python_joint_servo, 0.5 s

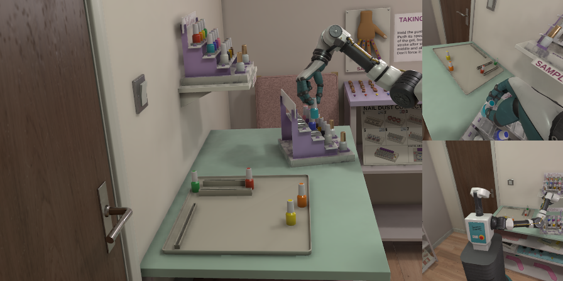R joints 60 59 70 79 -105 -14, 494 -538 225, -10 30 -95, 96 27 -1, 11, tips 15 33 124, 24 59 125, 7 60 125, -10 42 56, -22 42 51. Torso joints 248. Base. Camera 832 1219 691, 1 -95 -31, -100 2 -8
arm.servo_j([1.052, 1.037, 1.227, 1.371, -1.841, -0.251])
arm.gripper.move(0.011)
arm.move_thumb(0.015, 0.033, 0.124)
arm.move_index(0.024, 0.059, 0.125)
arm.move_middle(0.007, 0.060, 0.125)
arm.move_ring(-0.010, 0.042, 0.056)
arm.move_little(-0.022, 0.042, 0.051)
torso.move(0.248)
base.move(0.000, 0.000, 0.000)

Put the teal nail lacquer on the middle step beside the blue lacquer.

arm.servo_j([1.004, 1.041, 1.075, 1.354, -1.785, -0.439])
arm.gripper.move(0.000)
arm.move_thumb(0.016, 0.042, 0.122)
arm.move_index(0.023, 0.054, 0.124)
arm.move_middle(0.006, 0.054, 0.123)
arm.move_ring(-0.010, 0.043, 0.055)
arm.move_little(-0.021, 0.041, 0.052)
